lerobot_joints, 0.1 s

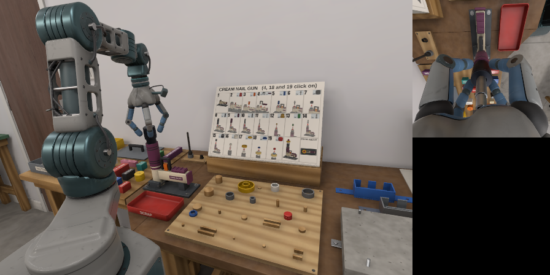R joints -35 24 7 100 0 72 -117, 544 162 219, 0 0 -100, -61 80 0, 52, tips 0 -36 157, 35 0 157, 0 35 157, -35 0 157. Torso joints 568. Base. Camera -156 -351 446, 88 37 -31, 35 -93 -11
{"j1.pos": -34.6, "j2.pos": 23.5, "j3.pos": 7.4, "j4.pos": 100.3, "j5.pos": 0.5, "j6.pos": 72.2, "j7.pos": -116.6, "grip.pos": 32, "thumb_x.pos": 0.0, "thumb_y.pos": -35.6, "thumb_z.pos": 156.8, "index_x.pos": 35.4, "index_y.pos": 0.0, "index_z.pos": 157.1, "middle_x.pos": 0.0, "middle_y.pos": 35.2, "middle_z.pos": 157.2, "ring_x.pos": -35.3, "ring_y.pos": 0.0, "ring_z.pos": 157.3, "t1.pos": 568.3, "forward.pos": 0.0, "left.pos": 0.0, "turn_left.pos": 0.0}

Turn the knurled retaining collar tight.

{"j1.pos": -30.5, "j2.pos": 17.6, "j3.pos": 6.4, "j4.pos": 101.4, "j5.pos": 0.3, "j6.pos": 72.1, "j7.pos": -141.1, "grip.pos": 28, "thumb_x.pos": 0.0, "thumb_y.pos": -32.6, "thumb_z.pos": 156.8, "index_x.pos": 31.4, "index_y.pos": 0.0, "index_z.pos": 157.1, "middle_x.pos": 0.0, "middle_y.pos": 31.2, "middle_z.pos": 157.2, "ring_x.pos": -30.3, "ring_y.pos": 0.0, "ring_z.pos": 157.3, "t1.pos": 568.4, "forward.pos": 0.0, "left.pos": 0.0, "turn_left.pos": 0.0}
